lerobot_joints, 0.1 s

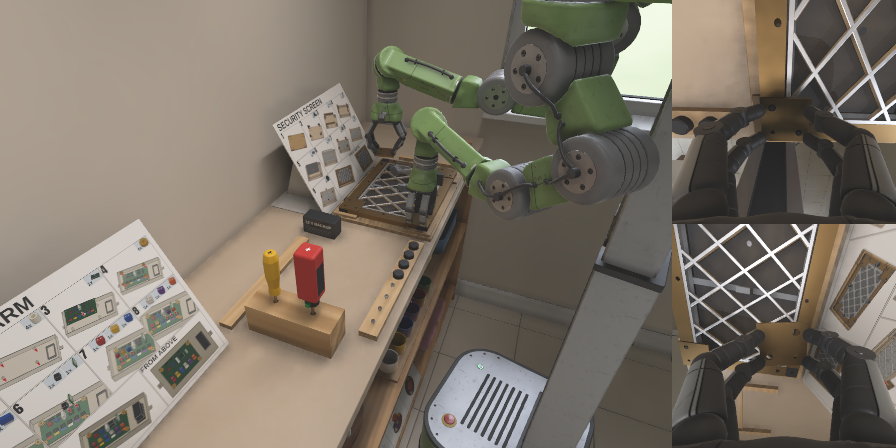R joints -9 7 71 26 48 -132 34, 572 -118 130, 0 0 -100, 92 39 0, 42, tips 18 -29 146, 18 29 146, -18 29 146, -18 -31 147. L joints -30 -47 85 62 136 125 -92, 355 43 47, 0 0 -100, 21 -98 0, 41, tips 18 29 146, 18 -29 147, -18 -29 147, -18 32 146. Torso joints 780. Base. Camera -66 928 676, 52 -64 -56, -79 -61 -3
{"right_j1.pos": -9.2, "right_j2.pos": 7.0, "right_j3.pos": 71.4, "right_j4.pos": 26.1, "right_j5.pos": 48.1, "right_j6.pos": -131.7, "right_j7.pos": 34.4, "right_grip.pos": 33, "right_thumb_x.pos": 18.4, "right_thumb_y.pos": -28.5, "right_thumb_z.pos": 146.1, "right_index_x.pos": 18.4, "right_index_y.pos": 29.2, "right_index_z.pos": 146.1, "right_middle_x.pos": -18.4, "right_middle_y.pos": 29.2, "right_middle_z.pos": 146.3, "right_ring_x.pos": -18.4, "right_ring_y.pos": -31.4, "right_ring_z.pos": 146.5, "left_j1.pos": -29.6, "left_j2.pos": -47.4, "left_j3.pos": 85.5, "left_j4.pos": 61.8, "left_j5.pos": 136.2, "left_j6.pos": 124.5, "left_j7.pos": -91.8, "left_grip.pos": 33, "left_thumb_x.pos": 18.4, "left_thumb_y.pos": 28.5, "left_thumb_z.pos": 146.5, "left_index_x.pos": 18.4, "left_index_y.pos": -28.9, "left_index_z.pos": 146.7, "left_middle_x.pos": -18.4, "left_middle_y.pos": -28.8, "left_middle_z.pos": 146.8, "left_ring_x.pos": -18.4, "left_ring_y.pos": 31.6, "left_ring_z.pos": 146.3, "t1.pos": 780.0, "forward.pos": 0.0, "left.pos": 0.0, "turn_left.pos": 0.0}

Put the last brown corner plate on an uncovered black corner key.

{"right_j1.pos": -9.2, "right_j2.pos": 7.0, "right_j3.pos": 71.4, "right_j4.pos": 26.1, "right_j5.pos": 48.1, "right_j6.pos": -131.8, "right_j7.pos": 34.4, "right_grip.pos": 21, "right_thumb_x.pos": 18.4, "right_thumb_y.pos": -15.1, "right_thumb_z.pos": 142.1, "right_index_x.pos": 18.4, "right_index_y.pos": 7.7, "right_index_z.pos": 139.6, "right_middle_x.pos": -18.4, "right_middle_y.pos": 7.2, "right_middle_z.pos": 139.3, "right_ring_x.pos": -18.4, "right_ring_y.pos": -6.9, "right_ring_z.pos": 139.4, "left_j1.pos": -29.6, "left_j2.pos": -47.4, "left_j3.pos": 85.4, "left_j4.pos": 61.9, "left_j5.pos": 136.3, "left_j6.pos": 124.4, "left_j7.pos": -91.8, "left_grip.pos": 36, "left_thumb_x.pos": 18.4, "left_thumb_y.pos": 33.0, "left_thumb_z.pos": 146.4, "left_index_x.pos": 18.4, "left_index_y.pos": -32.5, "left_index_z.pos": 146.7, "left_middle_x.pos": -18.4, "left_middle_y.pos": -32.3, "left_middle_z.pos": 146.7, "left_ring_x.pos": -18.4, "left_ring_y.pos": 32.6, "left_ring_z.pos": 146.3, "t1.pos": 779.9, "forward.pos": -0.1, "left.pos": 0.0, "turn_left.pos": 0.0}
